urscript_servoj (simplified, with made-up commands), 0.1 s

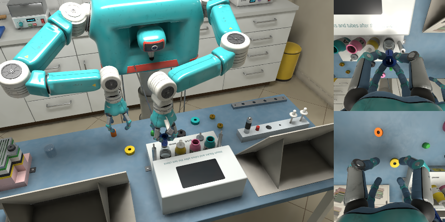R joints 59 52 -78 132 67 -84 47, 291 -181 130, -1 1 -100, 71 70 0, 58, tips 0 -36 123, 36 0 123, 0 36 123, -36 0 123. L joints 82 12 -75 72 -99 86 30, 447 -36 177, 0 0 -100, 71 -71 -1, 22, tips 0 18 121, 18 0 121, 0 -17 120, -18 0 121. Torso joints 587. Base. Camera 1069 -171 838, -74 18 -65, 25 97 -2
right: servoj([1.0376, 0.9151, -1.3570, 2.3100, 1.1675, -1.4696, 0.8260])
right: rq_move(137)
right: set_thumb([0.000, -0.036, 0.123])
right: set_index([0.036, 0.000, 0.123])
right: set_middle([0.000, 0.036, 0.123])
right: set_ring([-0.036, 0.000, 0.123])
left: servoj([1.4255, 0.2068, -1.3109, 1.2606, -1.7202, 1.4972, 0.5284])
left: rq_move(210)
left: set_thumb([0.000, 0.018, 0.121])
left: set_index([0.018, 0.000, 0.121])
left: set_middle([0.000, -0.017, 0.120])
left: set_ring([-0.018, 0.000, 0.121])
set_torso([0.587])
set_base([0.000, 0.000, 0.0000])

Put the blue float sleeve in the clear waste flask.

left: servoj([1.4197, 0.2041, -1.3146, 1.2582, -1.7266, 1.4887, 0.5285])
left: rq_move(240)
left: set_thumb([0.000, -0.007, 0.104])
left: set_index([-0.016, 0.000, 0.095])
left: set_middle([0.000, 0.016, 0.095])
left: set_ring([0.016, 0.000, 0.095])
set_base([0.000, 0.000, 0.0001])
